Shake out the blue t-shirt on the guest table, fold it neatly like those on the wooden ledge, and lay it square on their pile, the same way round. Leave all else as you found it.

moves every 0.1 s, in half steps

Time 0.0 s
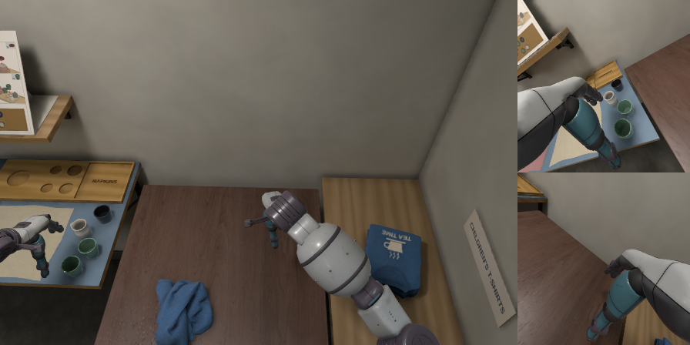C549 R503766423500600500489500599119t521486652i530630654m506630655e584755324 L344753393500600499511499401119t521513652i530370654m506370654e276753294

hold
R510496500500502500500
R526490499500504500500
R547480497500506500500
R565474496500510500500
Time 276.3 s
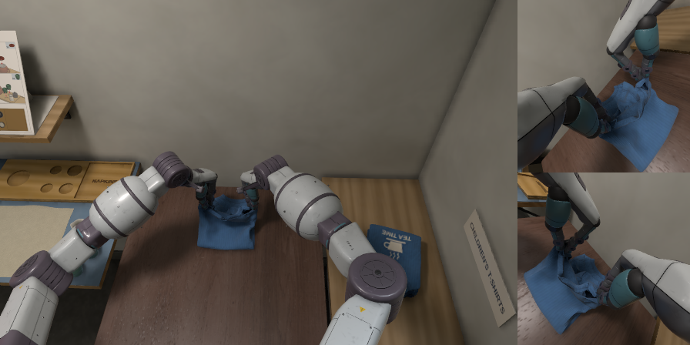C549 R487778452499599484462514591000t520548654i529563655m506562653e555700339 L449777454499599485453486413000t521455654i530437655m506439653e350745367

R502538544500500500500 L504540545499500502500
R502542544 L502542544497500500500
R504548542498500499500 L502546541
R502548538e448524524 L502548538
R500542530 L503542530500500500500
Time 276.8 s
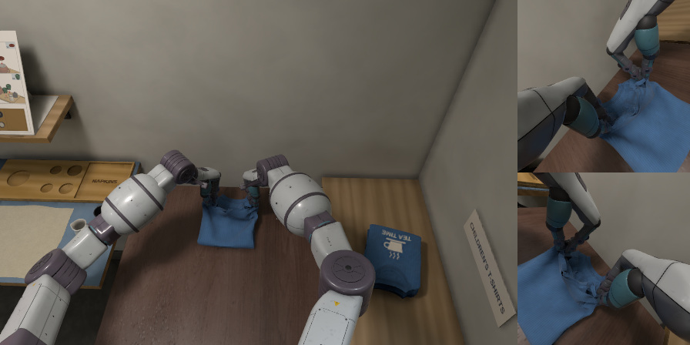C549 R488789462499598482462516591000t520548654i529563655m506562653e542708345 L450789464499598483453484413000t521455654i530437655m506439653e358746369

R501528523501502498500 L502530521
R502514511 L500514510
R500504503500500500500
hold
R500500500
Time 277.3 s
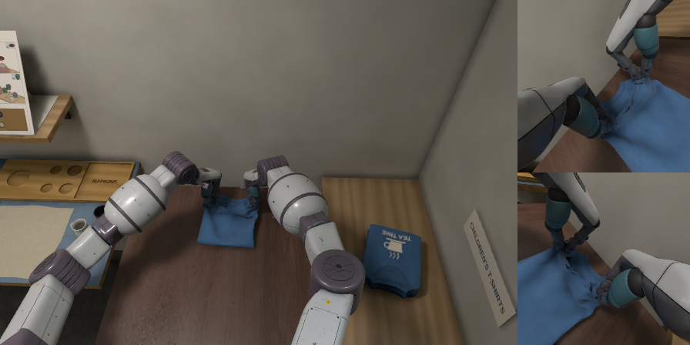C549 R488792464499598482462516591000t520547654i529563655m506562653e537710347 L450791466499598483453484413000t521455654i530437655m506439653e361747370

hold
hold
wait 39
R500504503 L502504504
R501510508 L503508510
R499516514497500500500 L504514515497500500500
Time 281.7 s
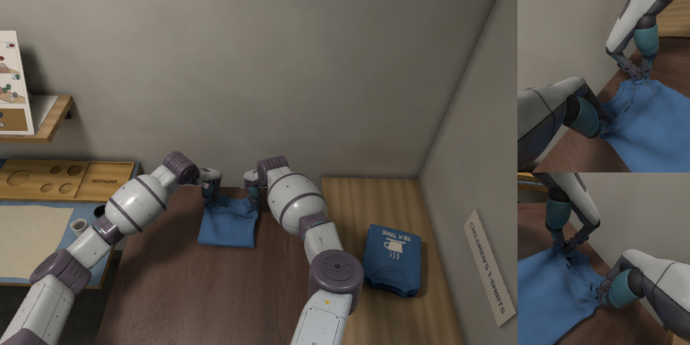C549 R488793465499598482463516591000t520547654i529563655m506562653e536711347 L450792467499599483453484413000t521455654i530437655m506439653e361747370

R499518519 L503520520
R499520522497500500500 L503522520497500500500
R500520520497500498500 L504520518497500500500
R499518514 L504514515497500500500
R499512512498500499500 L503510512
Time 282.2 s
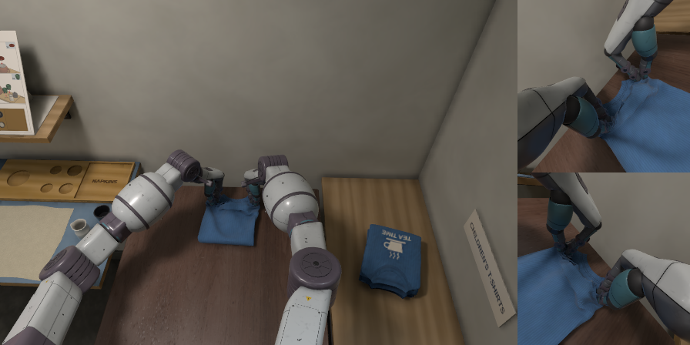C549 R488797470499598479462519591000t520547654i529563655m506562653e525714351 L451797471498598480453481414000t521455654i530437655m506439653e367746372

L502506507
hold
hold
hold
R499500502i499476489 L499500502t505464484
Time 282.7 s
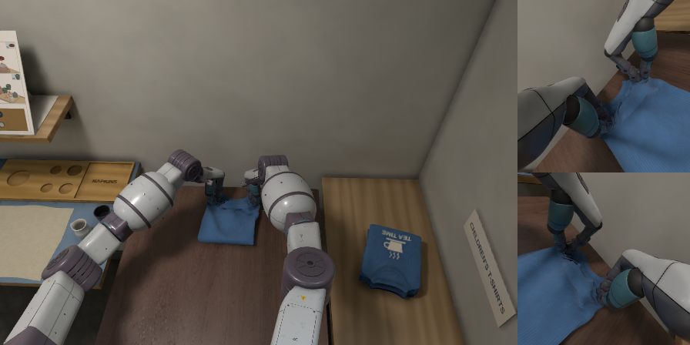C549 R488798470499598479462519591000t520547654i529563655m506562653e522715351 L451798472498598480453481414000t521455654i530437655m506439653e368746372

R499500504t504524490i500489495m500500498 L500500503t503475490i499513494m500500498
R498498506503500500500t502501497i500507499m499513500 L502500507t501497497i500491501m499486501
R498498506t501484499i500518500m500521501 L502498507501500498500t500514499i500480500m499476502
R500498507t501479500i499521499m500520501 L502498507503500500500t500518500i499479500m500478501
R498498509503500500500t501480501i500519499m500513501 L502498507t500518501i499481499
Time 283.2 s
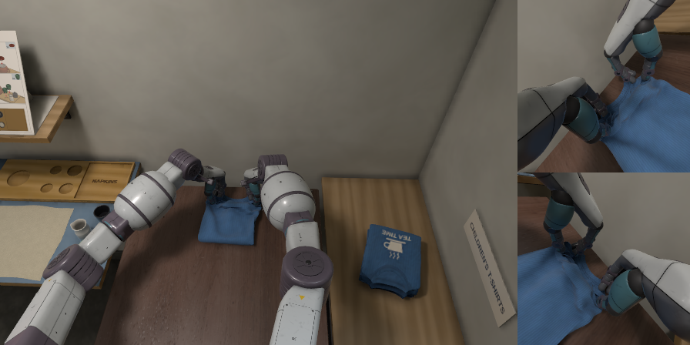C549 R488798472499598480463518591022t521537653i530579655m506581654e521715352 L452797473499598480453482413023t521463653i530421655m506418654e369746372

R497496508t500492501i500508500 L501498508503500500500t500507500i500493499m500495500
R500496507504500501500t500499500i500501500 L500496507504500501500m500499500
R500496507504500501500 L501494506504500501500e493494502
R501496506504500501500 L502494504504500501500i500501500
R498494506504500501500 L502494507504500498500
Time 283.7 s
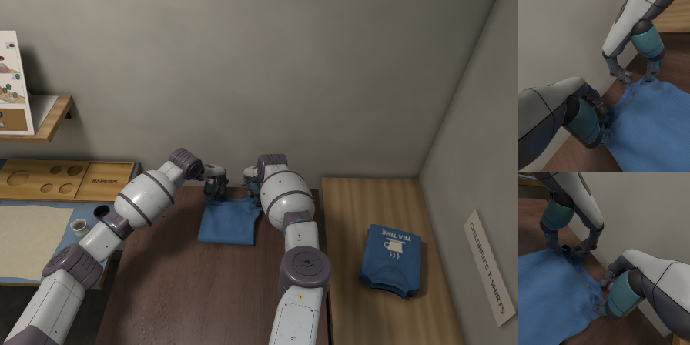C549 R488797474499599483462515591036t521530653i530586654m506586654e521715352 L452796475498599484453485413036t521470653i530414654m506414654e369745373

R498494506504500498500 L502496507504500498500
R498496506503500500500 L501496506
R499496504503500500500 L500496503503500500500
hold
hold
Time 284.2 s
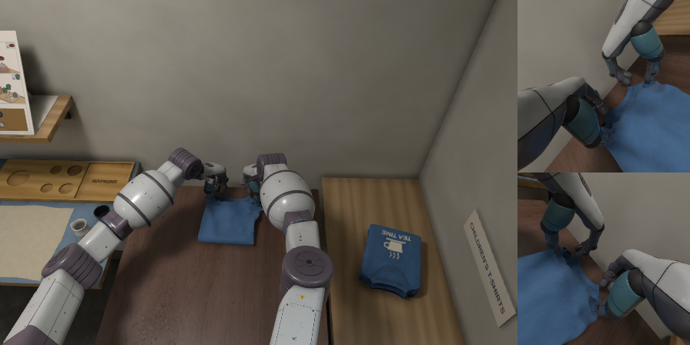C549 R487796475499599486463513592036t521530653i530586654m506586654e522714352 L452795477499599486453487413036t521470653i530414654m506414654e369745373

hold
hold
R500494497503502500500t500496500i500504500m500504500 L500494497502498501500t500504500i500495500m500496500
R501488496506502499500t500493500i500507500m500508500 L498488496506498502500t500507500i500493500m500493500
R502478494510504500500 L498478493510496500500
R502474491512504501500e558478486 L497474490513496499500
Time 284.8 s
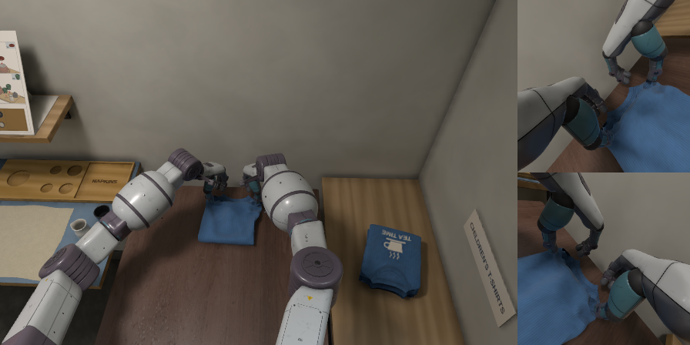C549 R488794474500599489464510593047t521525653i530592654m506592654e528713350 L452793476499599490454491411047t521476653i530408654m506408654e366745372

R503472490513504499500 L497472490513496499500
R501472488513504499500 L497474490512496501500
R500478490510504500500 L499478492510496500500
R500484493506502502500 L499484494507496500500
L500492497
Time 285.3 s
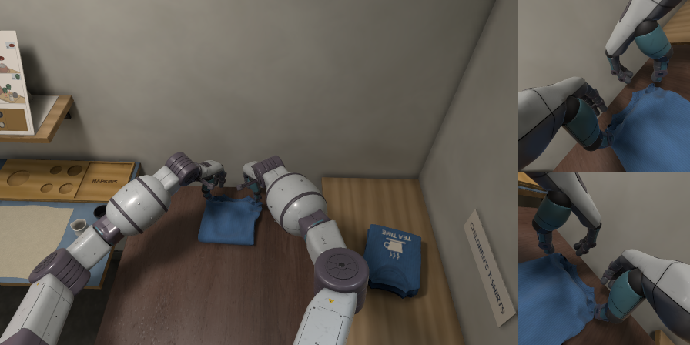C549 R488787472500600499467501595050t521523653i530593654m506594654e540707346 L452787474499600500458500409049t521477653i530407654m506407654e360747370

R500498500502500501500
hold
hold
R496506495498502499500t500501500i500499500m500499500 L499506494t500498500i500501500m500501500
R491512488497504500500t500503500m500499500 L496514489498496499500t501497500m500500501
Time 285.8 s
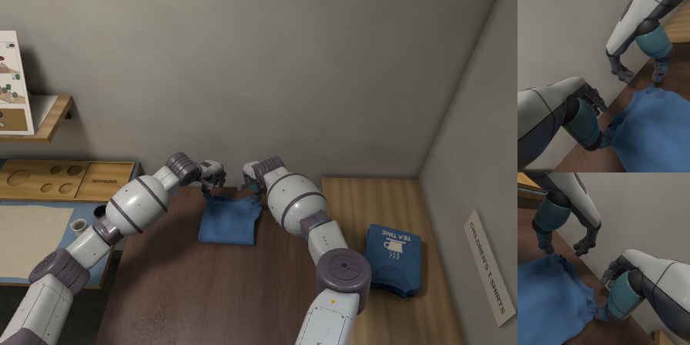C549 R488787472500600500468500595050t521523653i530593654m506594654e541707346 L452787474499600500458500409049t521477653i530407654m506407654e360747370

R485522484497506500500t501507500i500497500m500498500 L492524484497494500500t501493500i500504500m500501500
R486530482496508499500t500501500i500499500 L491530481496492499500t500499500i499500500m499500500
R489536484496508499500t500503500i500498500e494504501 L495534484496492499500t500501500i500500501m500501500
R494536491497506500500t500497500i500501500 L496538489497494500500i500499500m500501500
R496536495 L499538494499496502500
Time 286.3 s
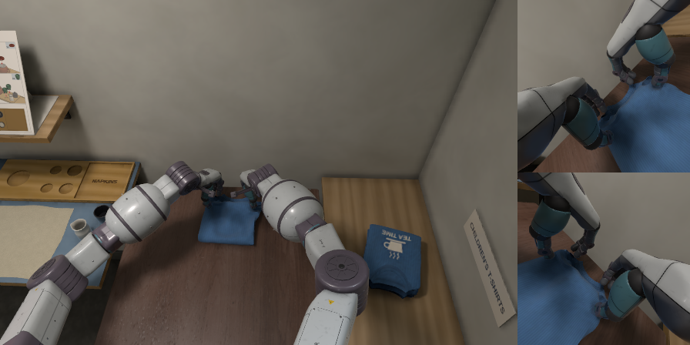C549 R485795468500600497474503596043t522527653i530590654m506592654e540709346 L450795470500600497464497407046t521474653i530409655m506408654e359751367

R498540496 L500538497
R500536497 L501532498
R500526500 L500526500
R500512500 L498514499e497500500
hold
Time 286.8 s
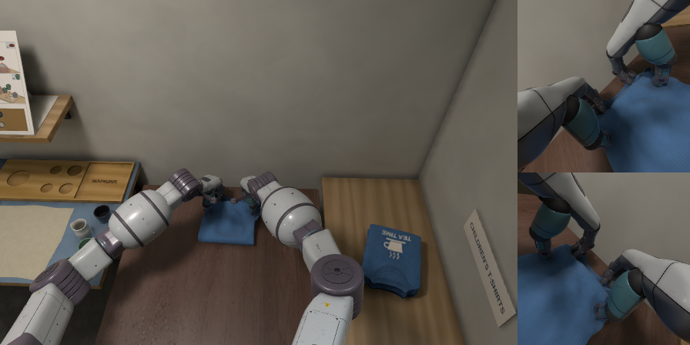C549 R484802468499600496474503596046t522525653i530591654m506592654e538714346 L450802469499600497464497407046t521475653i530409654m506409654e359753365

L500500500
hold
Lt500501500
hold
R500502500 L500502500t500501501
R500506500 L500506500
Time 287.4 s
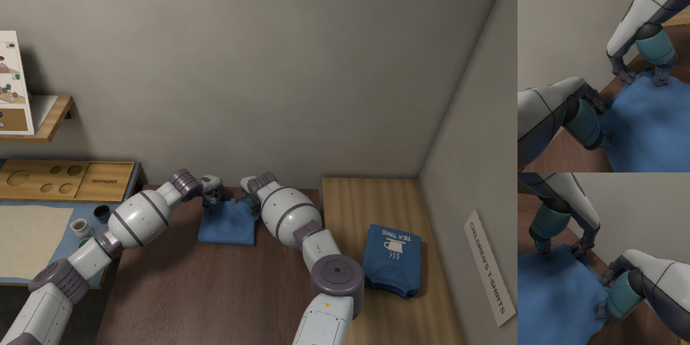C549 R484802468500600497474503596046t522525653i530591654m506592654e538714346 L450802469499600497465497407046t521475653i530409654m506409654e359753366

R500510500 L500508500
R500510500 L500510500
R500510500 L500510500
R500510500 Lt500501500
L500510500
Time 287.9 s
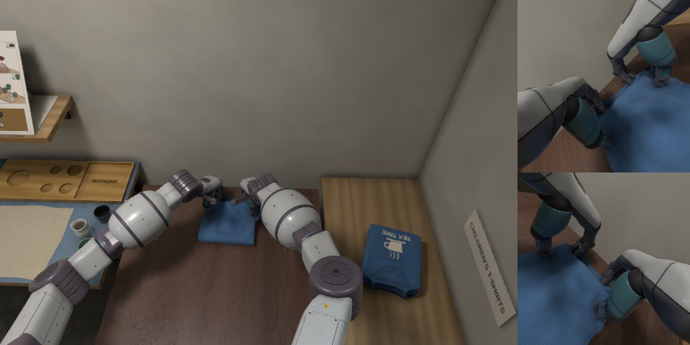C549 R484804467499600497474503596046t522526653i530591654m506592654e538715346 L450803469499600497464497407046t521475654i530409654m506409654e359753365

R502510501t500499501 Lm500500501
L500510500
R500510500500502500500t499498501
hold
R502510501500500500500 Lt500501499
Lm500499500
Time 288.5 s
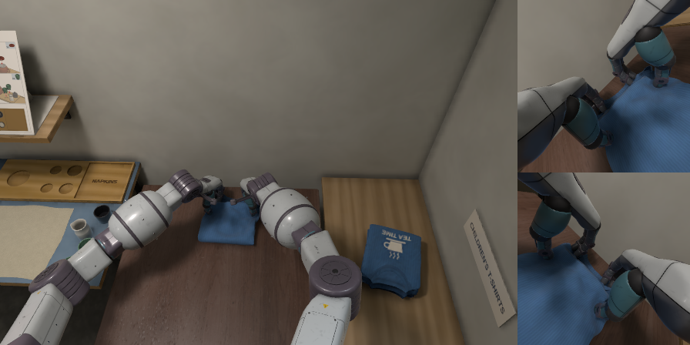C549 R484804467500600496474504597046t521526653i530592654m506592654e537715346 L450803469499600497464497407046t521475653i530409654m506409655e359753365

Rt500497500 Li500499501
Lt500501500
Rt500503500i500497500m500497500 L500510500t500498500i500503500m500504500
Rt500504500i500496500m500496500 Lt500496501i500507500
Ri500496500m500496500 L500512500
R502512501t500505500i500496500m500496500 Li500506500m500504501
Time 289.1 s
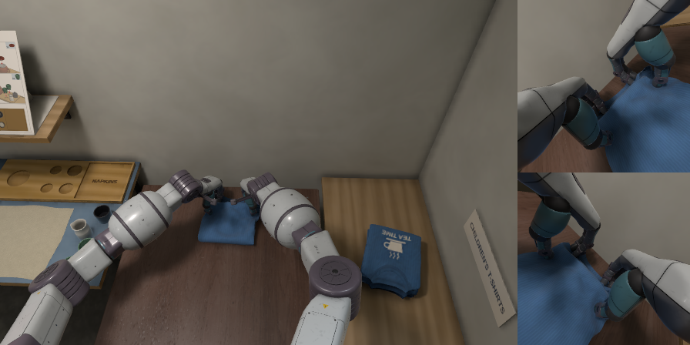C549 R484804467500600496474504597041t521527653i530588654m506588654e537715346 L450803469499600497464497407040t521474653i530414655m506413654e359753365

R502512501i500496500m500496500 Lt501495500i500507500m500504501
Rt500505500i500496500m500496500 Lt501494500i500507500m500504501
Rt501500500i500496500m500496500 Li500507500m500505500
Rt500499500i500496500m500496500 Lt500494500i500508500m500505500
Ri500496500m500496500 L499512502t500493500i500508500m500505500
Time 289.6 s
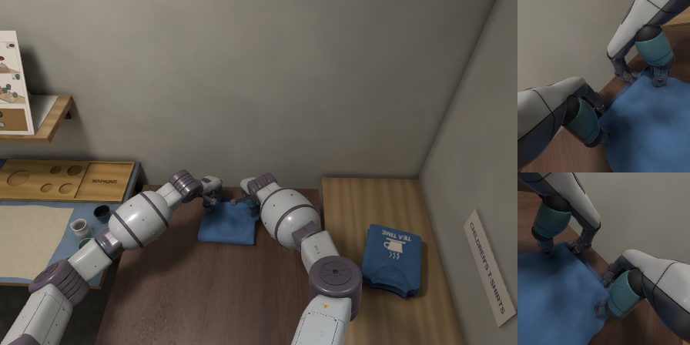C549 R484804467500600496474504597035t521528653i530582654m506583654e537715346 L450803469499600497464497407029t521471654i530422655m506419654e359753365

R500510503i500495500m500495500 Lt500498499i500508499m500505500
Ri500495500m500495500 Li500509499m500505500
R502512501i500495500m500495500 Li500508499m500505500
R502512501i500495500m500495500 Li500507499m500505500
Ri500495500m500495500 Li500507499m500505500
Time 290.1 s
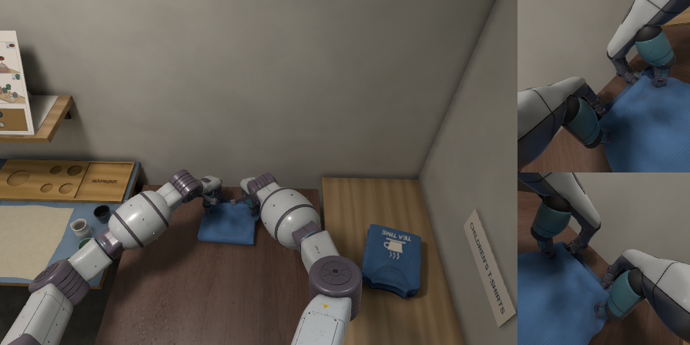C549 R484804467500600496474504597029t521527653i530576655m506576655e537715346 L450803469499600497464497407020t521470653i530433655m506427654e359753365

Ri500495500m500495500 Li500507499m500505500
Ri500494500m500495500 Lm500505500
Ri500494500m500494500 L500512500m500505500
Ri500494500m500494500 Lm500505500
Ri500493500m500494500 Lm500505500
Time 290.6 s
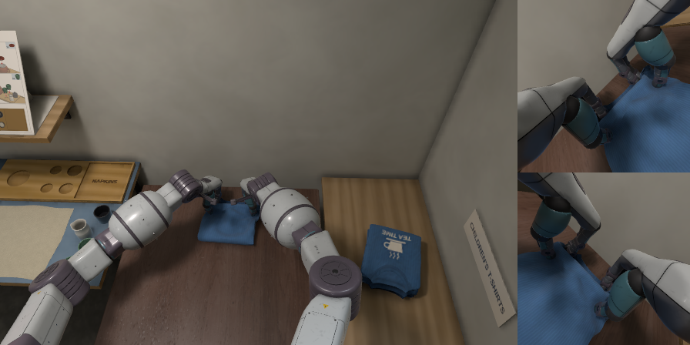C549 R484804467500600496474504597022t521527653i530568655m506569655e537715346 L450803469499600497465497407015t521471653i530437655m506433655e360753365

Ri500493499m500493499 Lm500505500
R502510501i500494499m500493499 Lt500495500m500503500
Rt501510499i500493498m500496498 Lt501483498i499509497m500504498
R502512501t502524495i499488495m501494496 Lt503471493i499517493m501507496
Rt503535490i499480491m501491494 Lt504462488i498523489m501511494
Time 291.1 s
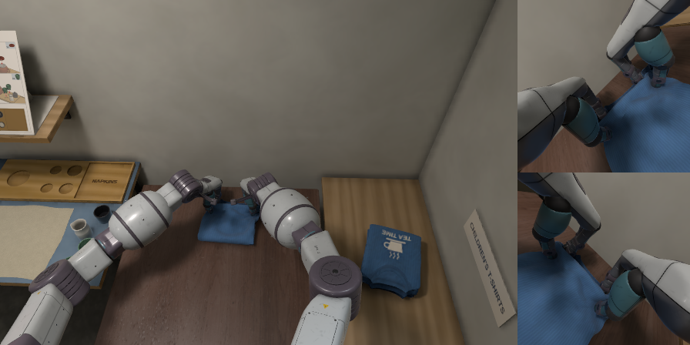C549 R484804467500600496474504597010t521531653i529558654m506562654e537715346 L450803469499600497464497407008t521467653i531439654m506437654e360753365

Rt503536488i499480490m501490495 Lm501511495
Lt504465488
Rt504534489m500492497 Lt504464488i497521490m501511495
Rt504534489
Rm501491496 Lt504464487m501511494
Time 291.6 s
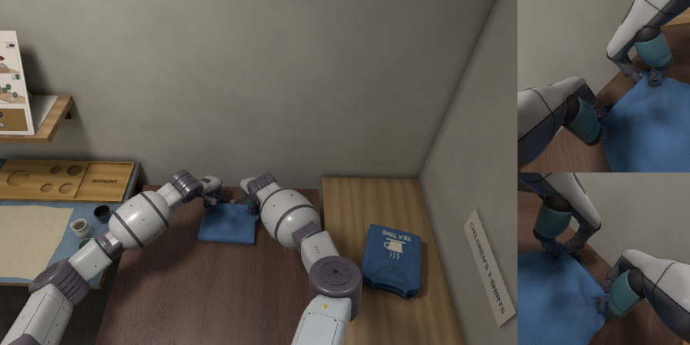C549 R484804467500600496474504597004t521535653i529559654m505559653e537715346 L450803469499600497464497407005t521465653i530439654m505439654e360753365

Rt504535488 Lt504463487
L498514503
hold
hold
Lm503511495
R500514503
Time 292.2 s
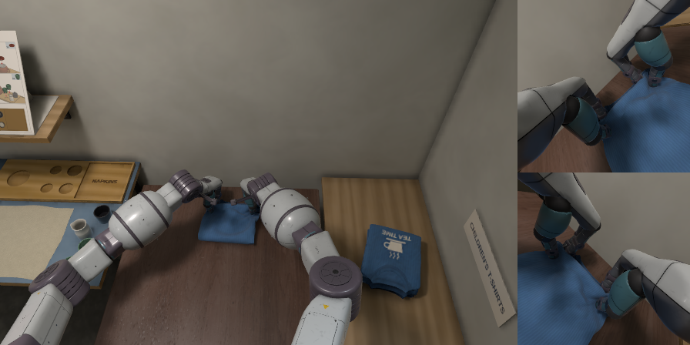C549 R484804467500600496474504597004t521536653i529560654m508559653e537715346 L450803469500600497464497407005t521465653i530439654m505439654e360753365

L498512503
R500512503
hold
L499514502
hold
hold
L499512502
hold
hold
L499514502
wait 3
R502504501 L499508502
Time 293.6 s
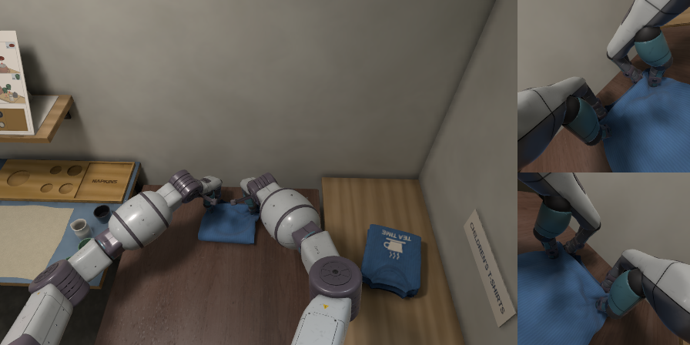C549 R484804467500600496474504597004t521536653i529560654m508559653e537715346 L450803469499600497465497407005t521465653i530439654m507439655e359753365

R502498501503500500500 L499504502
R500490500 L499496502
R500480497504500501500 L498486499501500498500
R498472496 L498478496503502500500
R498472493504500501500 L498476493503502500500
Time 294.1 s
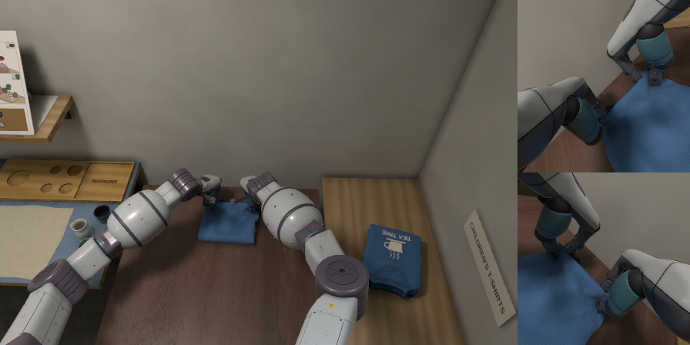C549 R484800467500600498474502597003t521536653i529560654m508559654e541713345 L450800469500600498464498407005t521464653i530439654m507439655e358753365

R498472493 L500474493503500500500
R502474491503500500500 L499476492503500500500
R498474489503500500500e519478494 L500476490504500501500
R499476487503500500500e520478493 L498476489
R499474487504500501500e523480492 L501474486503500500500
